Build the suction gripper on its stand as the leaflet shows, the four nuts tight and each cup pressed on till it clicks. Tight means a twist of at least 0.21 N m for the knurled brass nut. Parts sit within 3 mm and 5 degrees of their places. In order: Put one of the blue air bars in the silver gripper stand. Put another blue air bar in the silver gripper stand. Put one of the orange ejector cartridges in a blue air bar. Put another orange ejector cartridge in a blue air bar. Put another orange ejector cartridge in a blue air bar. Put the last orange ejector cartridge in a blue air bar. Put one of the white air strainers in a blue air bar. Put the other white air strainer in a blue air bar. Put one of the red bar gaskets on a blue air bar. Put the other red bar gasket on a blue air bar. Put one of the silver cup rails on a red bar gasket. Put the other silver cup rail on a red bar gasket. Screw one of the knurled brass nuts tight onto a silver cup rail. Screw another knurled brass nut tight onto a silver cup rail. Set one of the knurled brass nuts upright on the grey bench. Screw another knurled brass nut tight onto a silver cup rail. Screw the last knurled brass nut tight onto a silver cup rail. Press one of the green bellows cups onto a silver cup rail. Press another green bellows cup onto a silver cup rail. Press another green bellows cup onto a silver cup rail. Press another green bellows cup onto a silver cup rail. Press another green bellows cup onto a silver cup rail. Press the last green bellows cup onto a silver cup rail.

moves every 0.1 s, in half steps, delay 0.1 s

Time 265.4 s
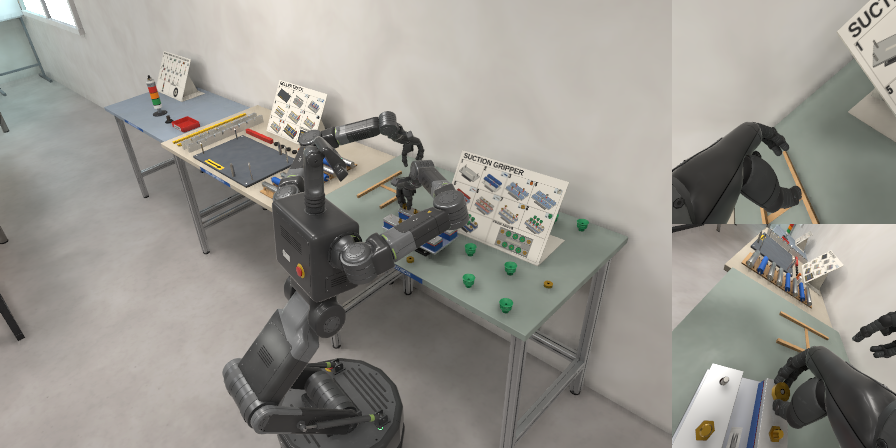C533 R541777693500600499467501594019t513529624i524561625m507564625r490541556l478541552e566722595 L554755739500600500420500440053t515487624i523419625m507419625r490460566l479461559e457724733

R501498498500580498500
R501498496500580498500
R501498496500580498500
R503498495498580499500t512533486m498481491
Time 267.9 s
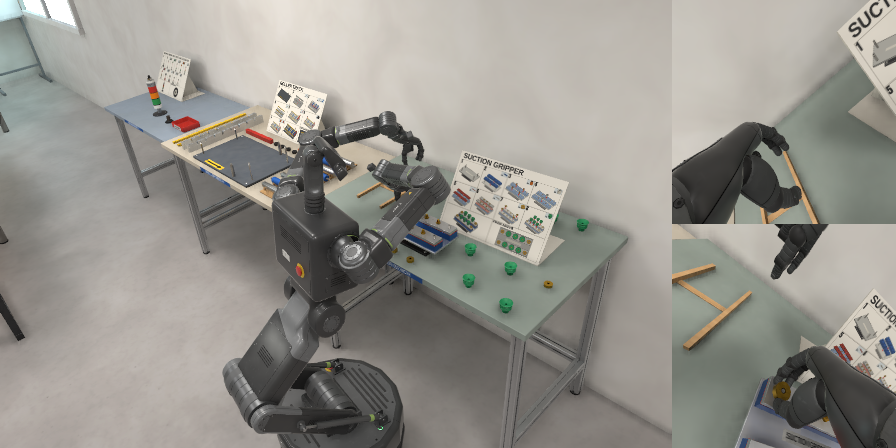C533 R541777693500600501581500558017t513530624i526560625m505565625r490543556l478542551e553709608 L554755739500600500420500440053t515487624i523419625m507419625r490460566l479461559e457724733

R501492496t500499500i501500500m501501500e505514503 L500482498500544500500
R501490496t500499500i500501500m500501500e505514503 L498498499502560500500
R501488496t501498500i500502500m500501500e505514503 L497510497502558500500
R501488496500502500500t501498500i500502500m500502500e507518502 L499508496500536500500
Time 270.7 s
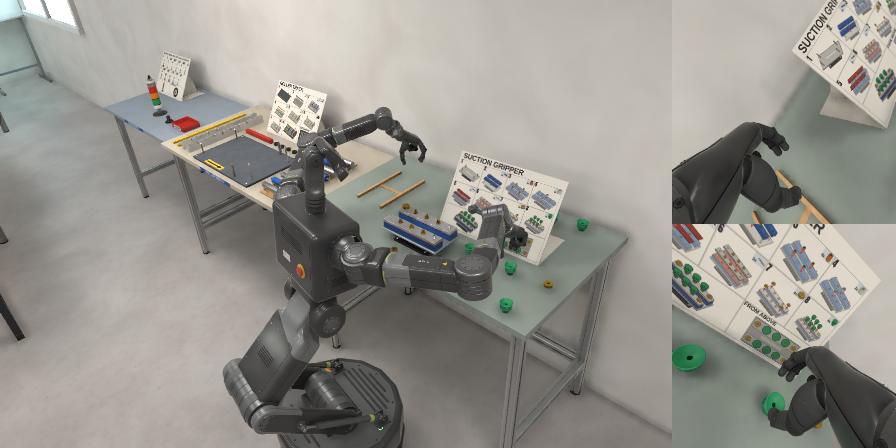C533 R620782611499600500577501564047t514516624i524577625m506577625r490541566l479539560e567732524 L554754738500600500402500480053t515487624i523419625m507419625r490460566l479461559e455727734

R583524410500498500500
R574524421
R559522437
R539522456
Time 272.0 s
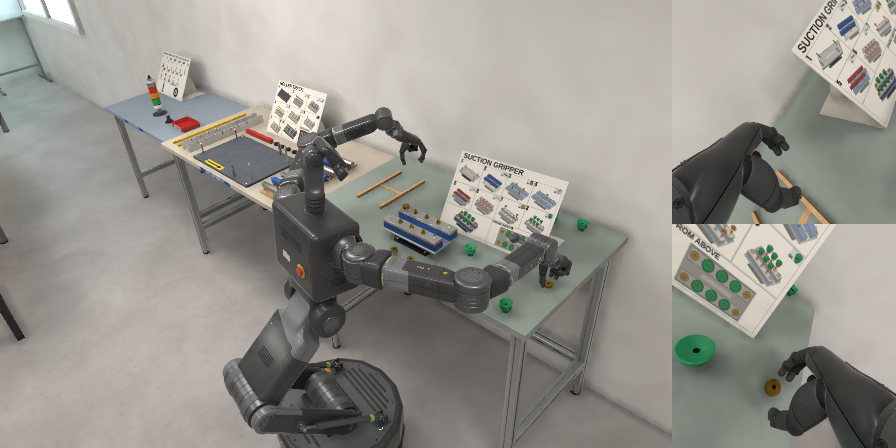C533 R644792586499600500576501565047t514516624i524577625m506577625r490541566l479539560e566739520 L554754738500600500402500480053t515487624i523419625m507419625r490460566l479461559e455727734

hold
hold
hold
R504508507500498498500t501504500i500496500m500496500
R510520514501496498500t501505500
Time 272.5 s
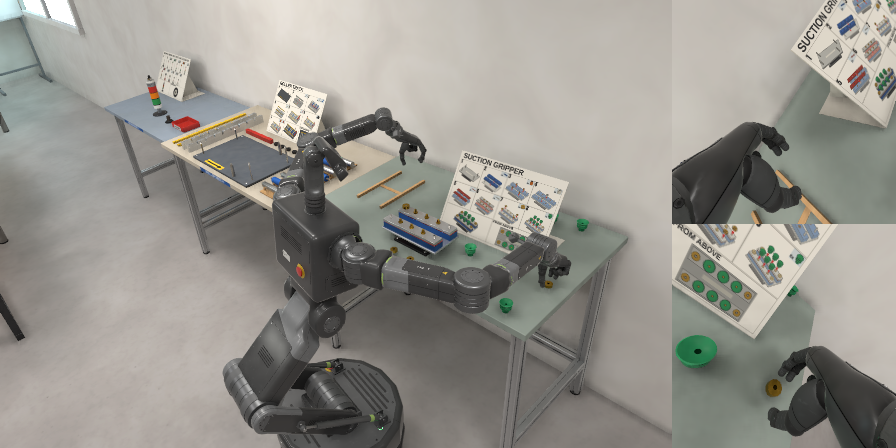C533 R644792586500600500576501565047t514516624i524577625m506577625r490541566l479539560e566739520 L554755739500600500402500480053t515487624i523419625m507419625r490460566l479461559e454727734

R507526513i500496500m500496500
R501522506t500504500i500496500m500496500 L498498500
R498514500i500496500m500496500
R498506499t500503500i500496500m500496500
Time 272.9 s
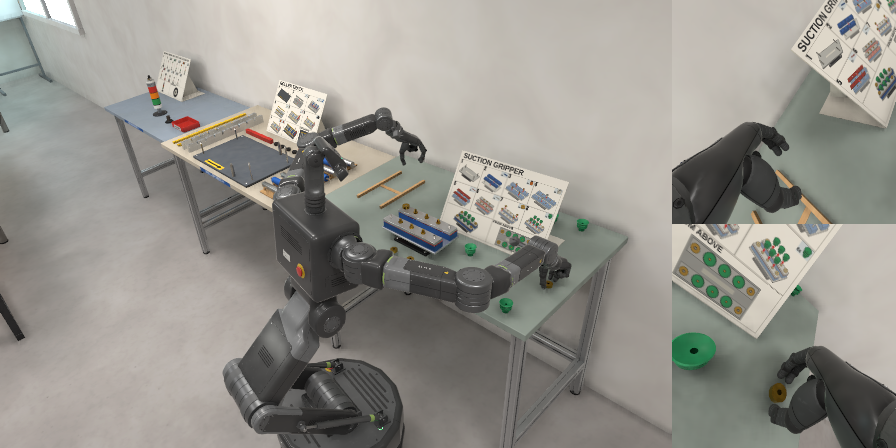C533 R645797588500600500575500566037t515521624i524573625m506573625r490541566l479539560e567741522 L554755739500600500402500480053t515487624i523419625m507419625r490460566l479461559e454727734

R498500499t500503500i500496500m500496500
Rt500503500i500496500m500496500
Rt500503500i500496500m500496500
Rt500503500i500496500m500496500
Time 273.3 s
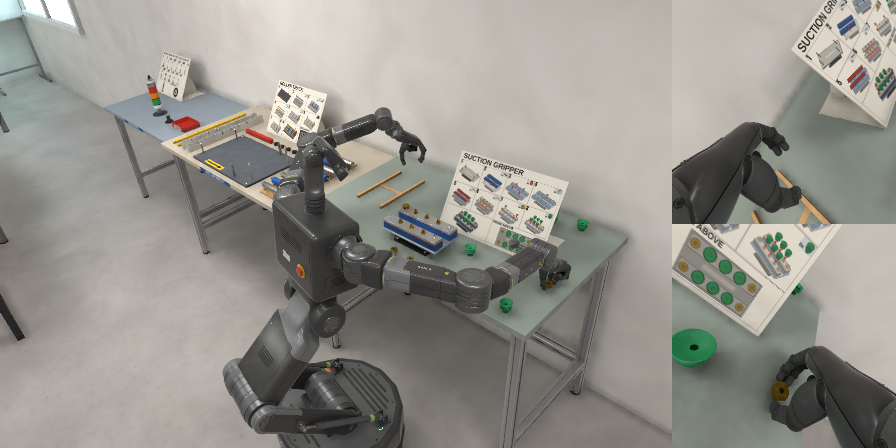C533 R645798588500600500575500566029t515524624i524567625m506568625r490541566l479539560e567741522 L554754739500600500402500480053t515487624i523419625m507419625r490460566l479461559e454727734

Rt500503500i500496500m500496500
Rt500504500i500496500m500496500
Rt500501500i499500500m501500500
Rt500505499i499499499m500499499r500500499l500500499
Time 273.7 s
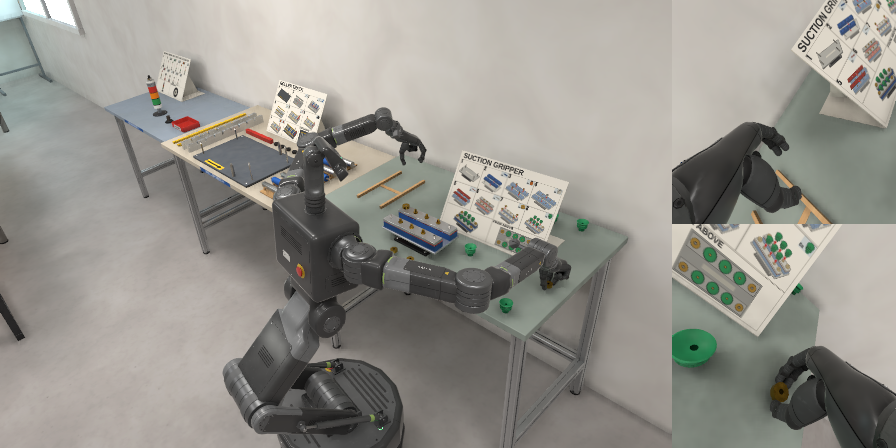C533 R645798588500600500575500566024t515526624i524564625m507564625r490541566l479539560e567741522 L554754739500600500402500480053t515487624i523419625m507419625r490460566l479461559e454727734

R496494501t500509498i499497499m500497498r500500497l500500497
R495470503t500510498i500496499m499496498l501500497e500484500
R488440509i500495499m500495499r499500497e500474498
R468428528500498500500r499500497l501501497e497474495
R444432550500496500500t501509498i499495499e500476498
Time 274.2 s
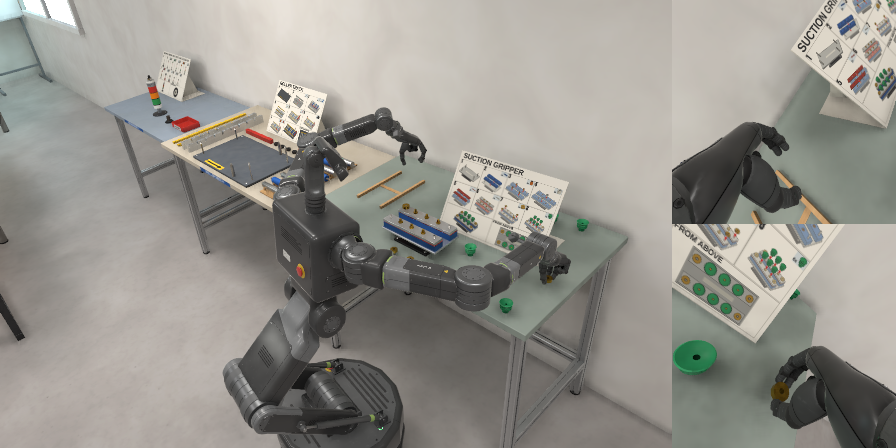C533 R644791589501600500575499566021t515527624i524564625m506564625r490541562l479539557e567738522 L554754739500600500402500480053t515487624i523419625m507419625r490460566l479461559e454727734

R428450567500494500500m500494498r500500497e500478502
R419462575500494500500r500501497l500500498
R418472577500494500500
R418476577499494502500r500501497l500500498
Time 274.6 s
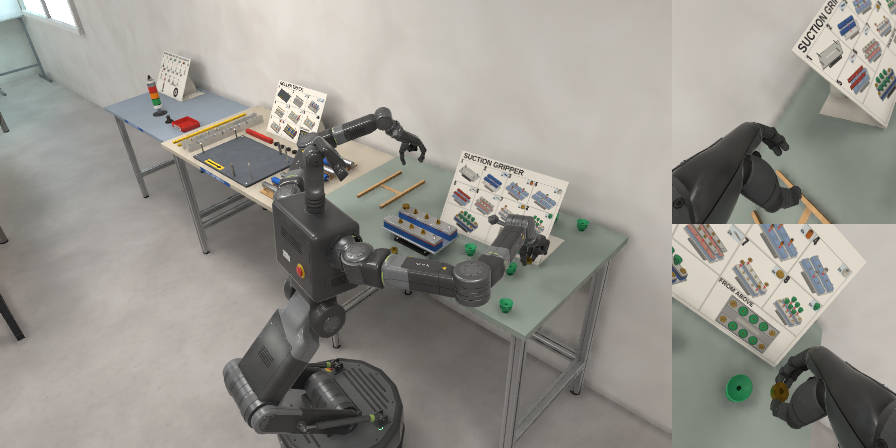C533 R629782603501600500573499569021t515527624i523563625m507564625r490541559l479540554e566734521 L554754739500600500402500480053t515487624i523419625m507419625r490460566l479461559e454727734

R418476577500492502500
R417476575500492500500e511480528
R415476576500492500500r500501499l500501499e512476534
R417476575500492500500
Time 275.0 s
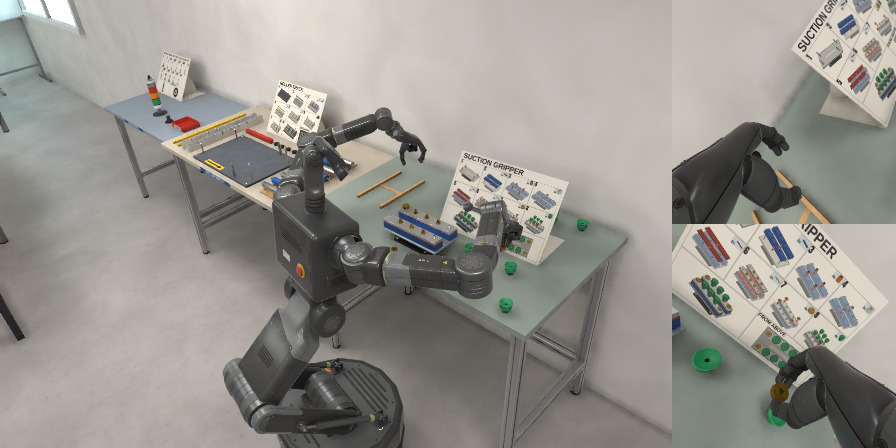C533 R612777619501600500569500572021t515527624i523563625m507564625r490542557l479540552e568731526 L554754739500600500402500480053t515487624i523419625m507419625r490460566l479461559e454727734

R417480575500494502500
R418476577500494502500
R419476575500494500500e515474562
R419476575500494500500
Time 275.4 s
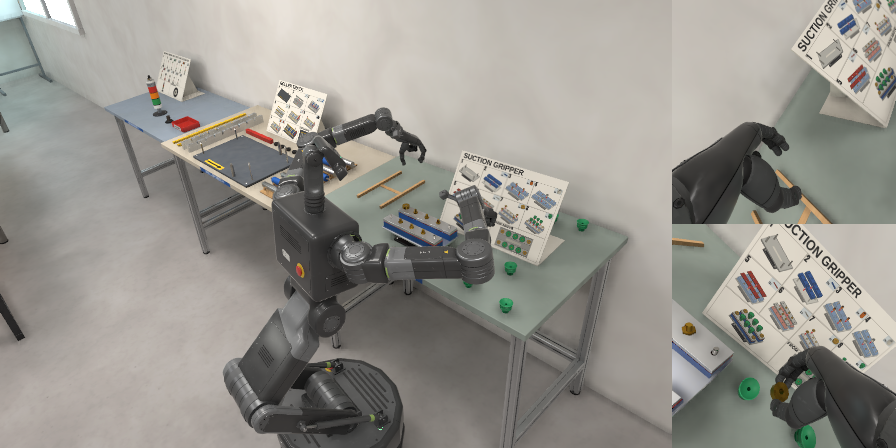C533 R595773635500600500565500576021t515527624i523563625m507564625r490542556l478541551e571727536 L554755739500600500402500480053t515487624i523419625m507419625r490460566l479461559e454727734

R421478572500494500500
R427480565
R440490551500496500500
R457500537
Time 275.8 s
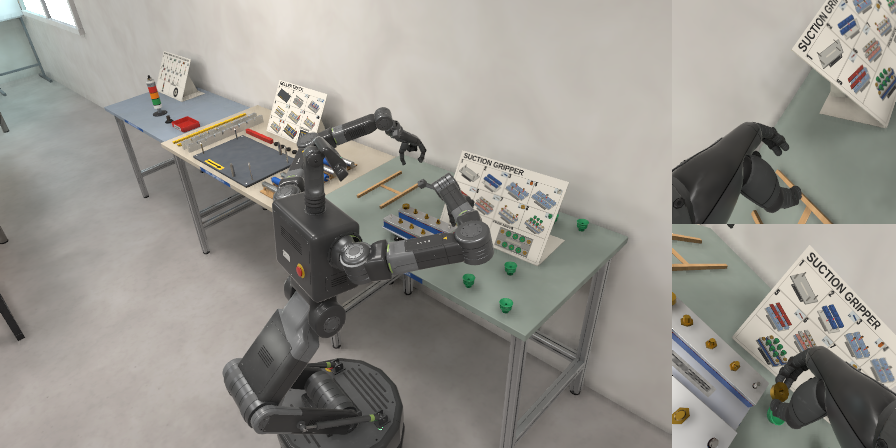C533 R580769649500600500563500578021t515527624i523563625m507564625r490542556l478541551e574723550 L554754739500600500402500480053t515487624i523419625m507419625r490460566l479461559e454727734

R478508518e501496522
R493510504
R500508498
R500504498
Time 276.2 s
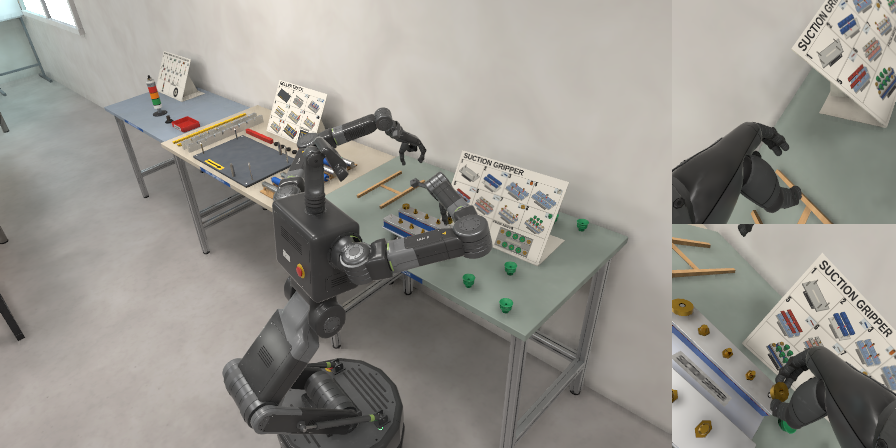C533 R576771653500600499562500578021t516527624i523563625m507564625r490542556l478541551e574722555 L554755739500600500402500480053t515487624i523419625m507419625r490460566l479461559e454727734

R499502496
hold
R500500498
hold
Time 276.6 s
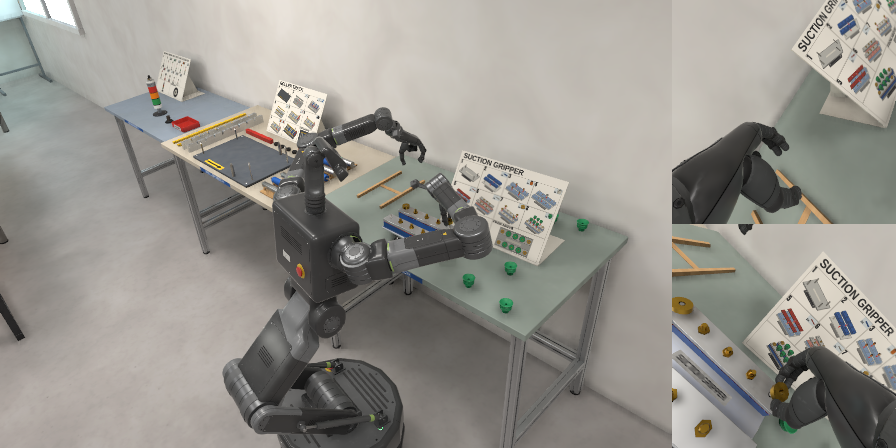C533 R576772653500600500562500578021t516527624i523563625m507564625r490542556l478541551e574722555 L554754739500600500402500480053t515487624i523419625m507419625r490460566l479461559e454727734

hold
hold
hold
hold
R499498496
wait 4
R500498498
R500500498502500500500
R500502498
R499504496
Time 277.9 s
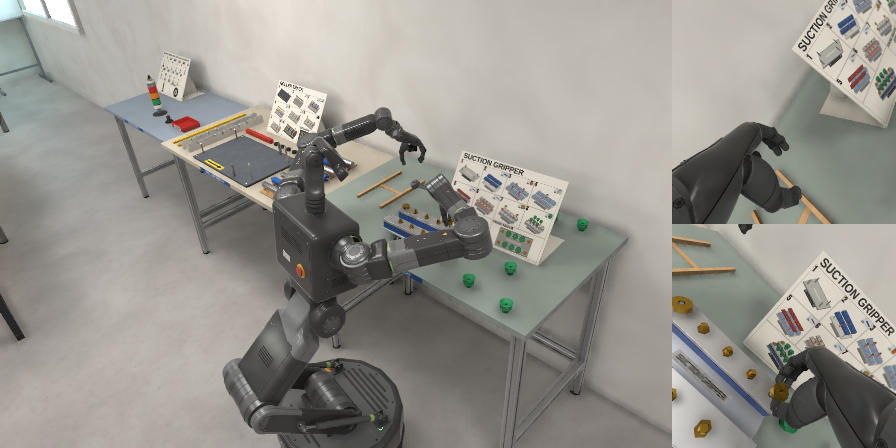C533 R576772653500600500562500578021t516527624i523563625m507564625r490542556l478541551e574722555 L554755739500600500402500480053t515487624i523419625m507419625r490460566l479461559e454727734

R499506496
R500508498
R498510499
R500498498
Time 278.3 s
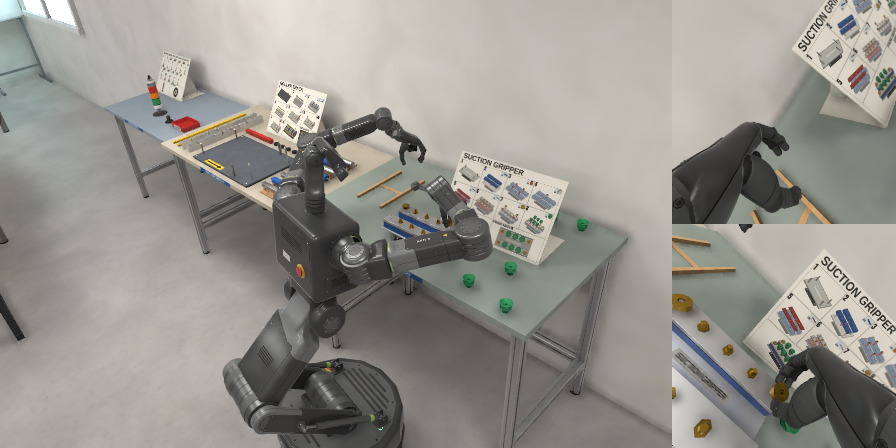C533 R576774653500600501562499578021t515527624i523563625m507563625r490542556l478541551e574723555 L554754739500600500402500480053t515487624i523419625m507419625r490460566l479461559e454727734

R500496498
hold
hold
hold
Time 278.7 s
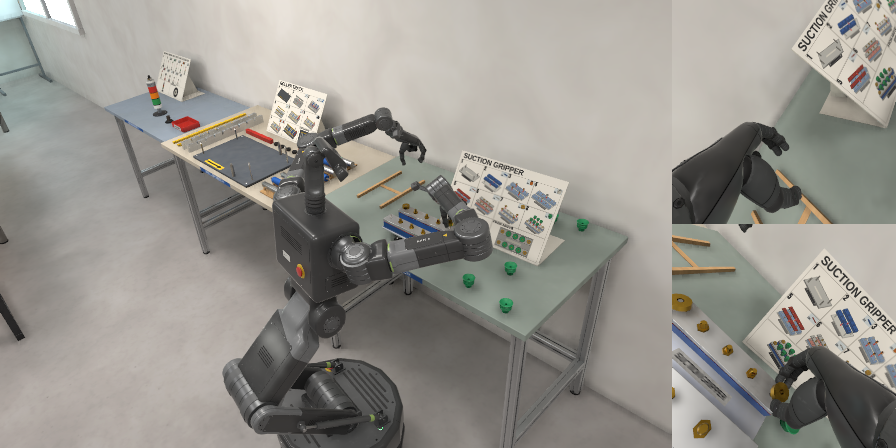C533 R576774653500600500562500578021t515527624i523563625m507563625r490542556l478541551e574723555 L554755739500600500402500480053t515487624i523419625m507419625r490460566l479461559e454727734

hold
R498496499i500497499m499495498r500501499l500501499
R496492499498500500500
R496490501496500501500
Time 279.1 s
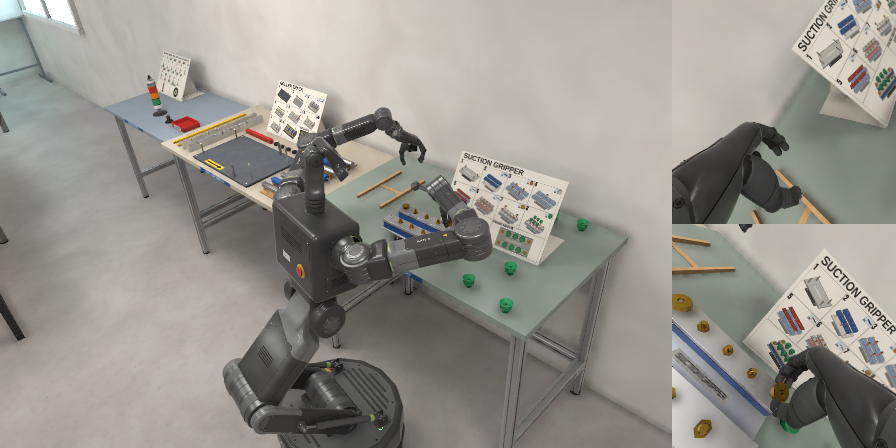C533 R576774653500600500562500578021t516527624i524563625m506563625r490543556l478542551e574723555 L554755739500600500402500480053t515487624i523419625m507419625r490460566l479461559e454727734

hold
hold
hold
R499500496
R499506496
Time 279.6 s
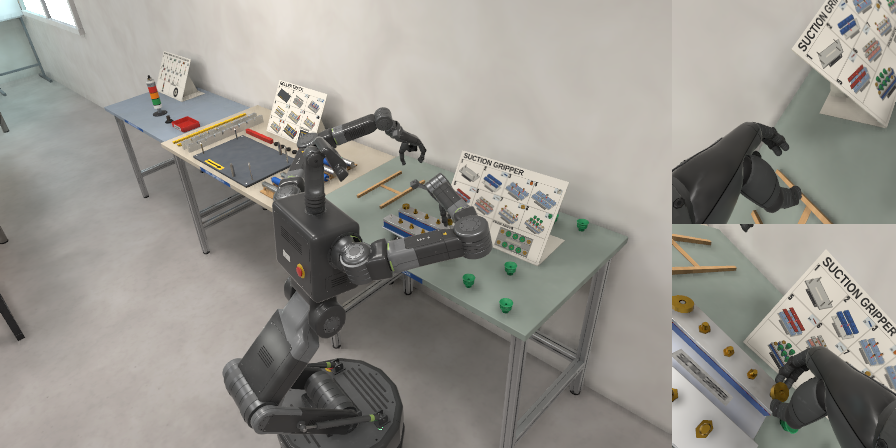C533 R576773653500600499562501578021t516527624i524563625m506563625r490543556l478542550e574722556 L554755739500600500402500480053t515487624i523419625m507419625r490460566l479461559e454727734

R500510498
R500510498
R500498498
hold
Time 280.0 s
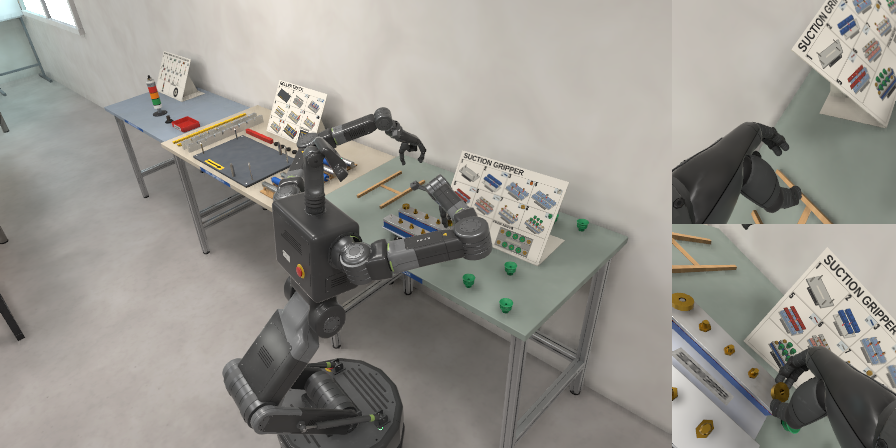C533 R576774653500600499562501578021t516527624i524563625m506563625r490543556l478542550e574723556 L554754739500600500402500479053t515487624i523419625m507419625r490460566l479461559e454727734

hold
hold
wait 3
R500494498500500502500
R500490498t499510498m500496499
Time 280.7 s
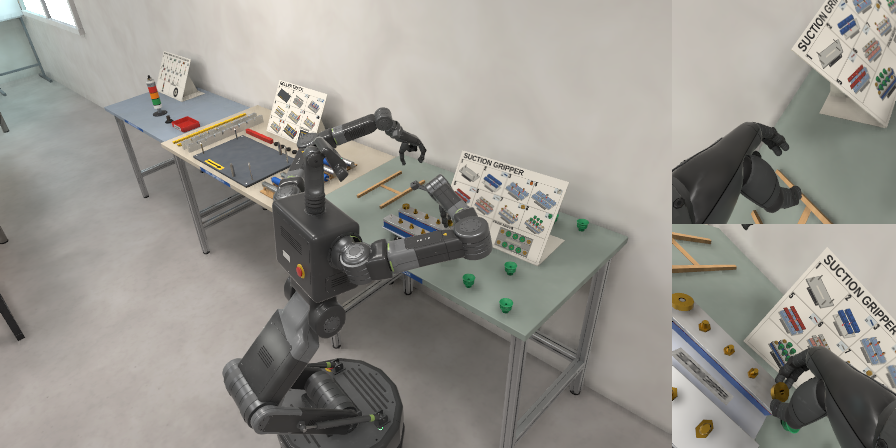C533 R576774653500600499562501578021t516527624i524563625m506563625r490543556l478542550e574723556 L554755739500600500402500480053t515487624i523419625m507419625r490460566l479461559e454727734

hold
hold
R500498498
R500500498
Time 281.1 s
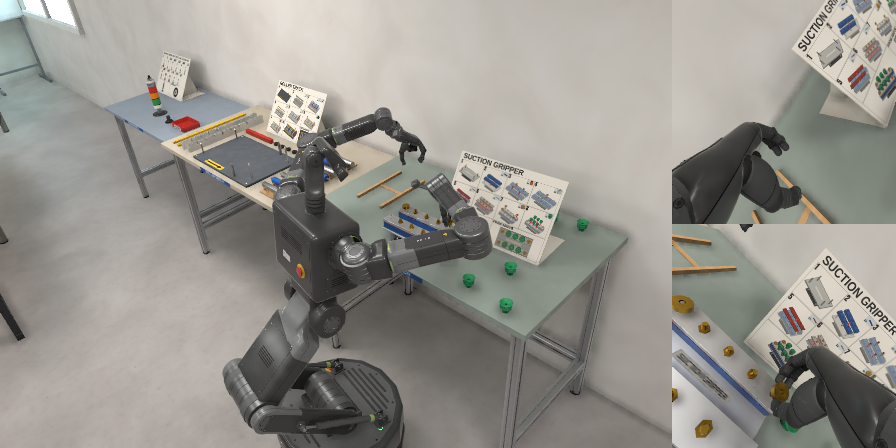C533 R576773653499600499562502578021t515527624i524563625m506564625r490543556l478542550e574723556 L554755739500600500402500480053t515487624i523419625m507419625r490460566l479461559e454727734

R500504498
R499508496
R499508496
R500498498
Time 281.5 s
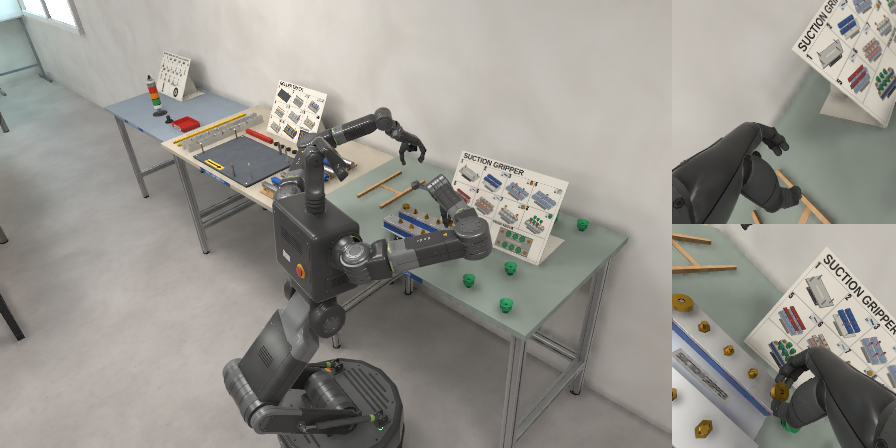C533 R576774653499600499562502578021t515527624i524563625m506564625r490543556l478542550e574724556 L554755739500600500402500480053t515487624i523419625m507419625r490460566l479461559e454727734

hold
hold
hold
hold
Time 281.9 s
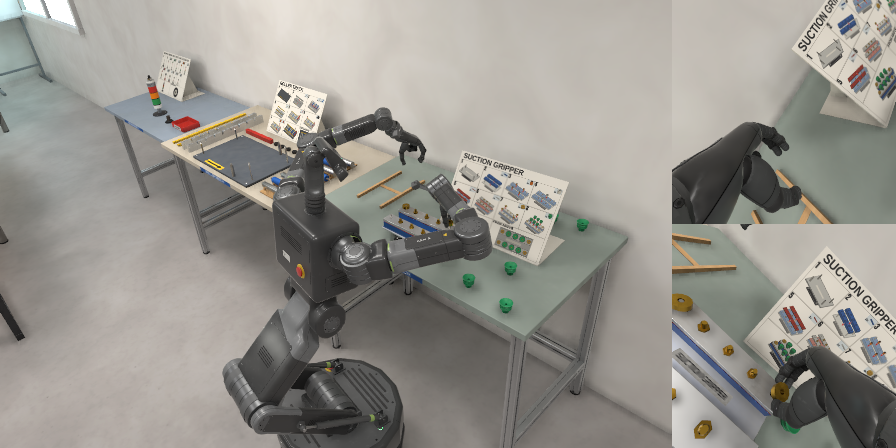C533 R576774653499600499562502578021t515527624i524563625m506564625r490543556l478542550e574724556 L554755739500600500402500480053t515487624i523419625m507419625r490460566l479461559e454727734

hold
R497496497
R498494499498500499500t501509497m500494497
R496490501495500495500
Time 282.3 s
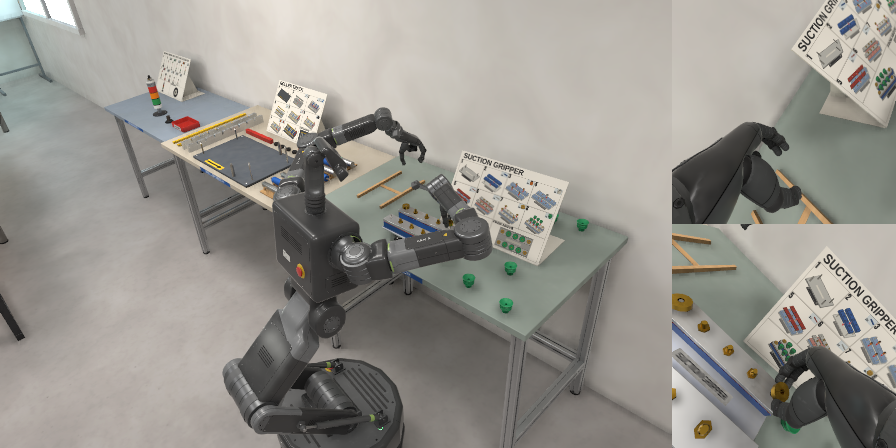C533 R576774653499600499562502578021t515528624i524563625m506564625r490543556l478542550e574724556 L554755739500600500402500480053t515487624i523419625m507419625r490460566l479461559e454727734

R498492500494500493500
hold
R498500499
hold
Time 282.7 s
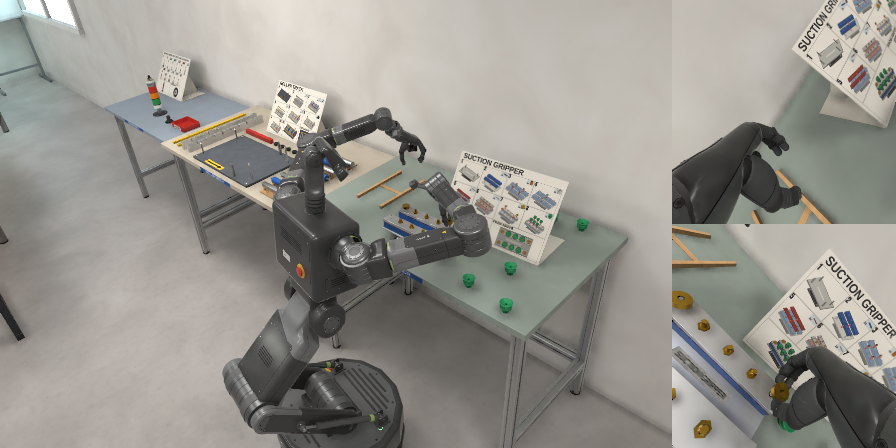C533 R576773654502600495562502578021t515527624i524563625m506564625r490543556l478542550e574722558 L554755739500600500402500480053t515487624i523419625m507419625r490460566l479461559e454727734

R500504498
R500506498
R500510498
R499510496
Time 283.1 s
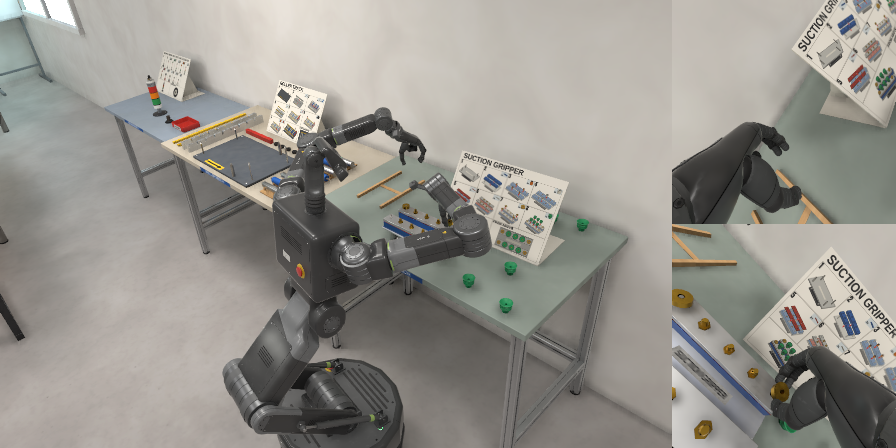C533 R576774654502600495562502578021t515527624i524563625m506564625r490543556l478542550e574723558 L554755739500600500402500480053t515487624i523419625m507419625r490460566l479461559e454727734

R497512497
R497508497
hold
R497496497
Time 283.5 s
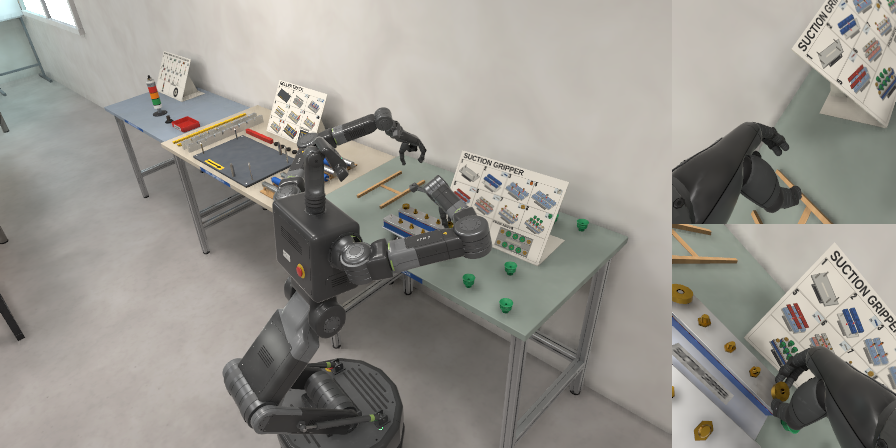C533 R576776654502600496562502578021t515528624i524564625m506564625r490543556l478542550e575724558 L554755739500600500402500480053t515487624i523419625m507419625r490460566l479461559e454727734

hold
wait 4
R498498500505500503500t501506499m500496499
R499498506509500504500t500502500i500499500m500499500
R503498520t500499500i500501500m500501500
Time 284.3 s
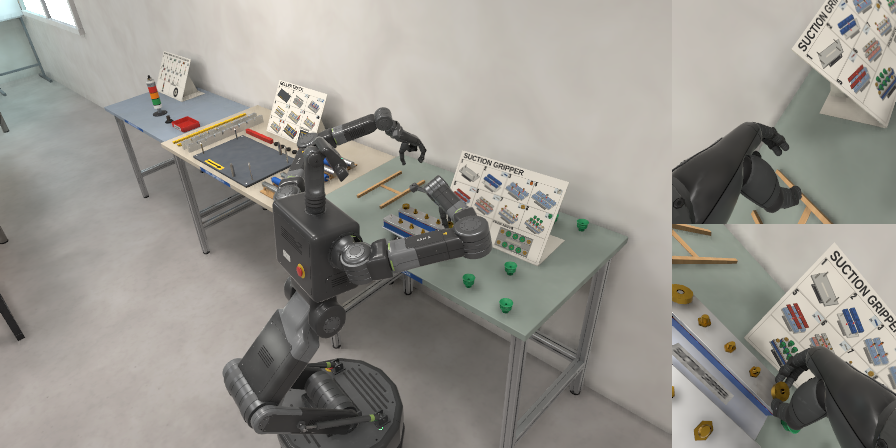C533 R576776654501600497562502578021t515528624i524563625m506564625r490543556l478542550e575724557 L554755739500600500402500480053t515487624i523419625m507419625r490460566l479461559e454727734

R507498531i500503500m500502500
R512498534502500500500t501501499i500504500m500503500
R515498529t502505499i500504500m500504500
R521498520t501507499i500507500m500506500r500499502l500499501
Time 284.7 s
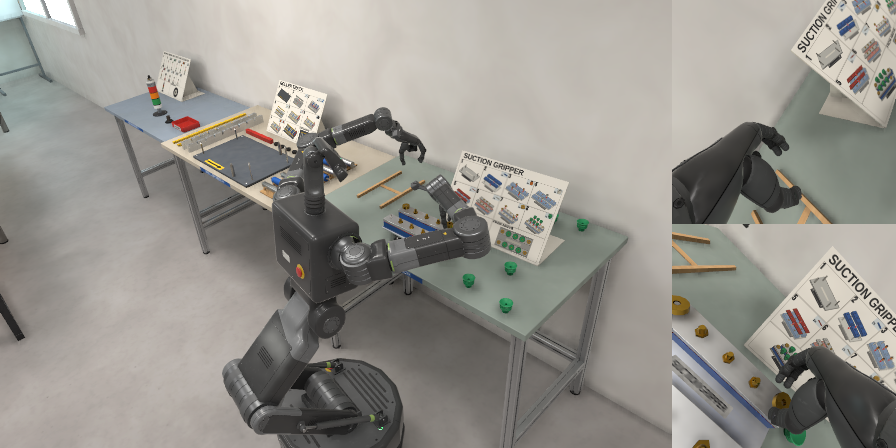C533 R577776658500600499562501578035t515515625i524565625m506566625r490543556l478542550e575725561 L554754739500600500402500480053t515487624i523419625m507419625r490460566l479461559e455727734

R527498510t498509499m500506500r500498504l500499503
R529498499t495509499r500497505l501498506
R528498487t491509499i500502500r500498506l501499504
R521498476t489507499r500500504
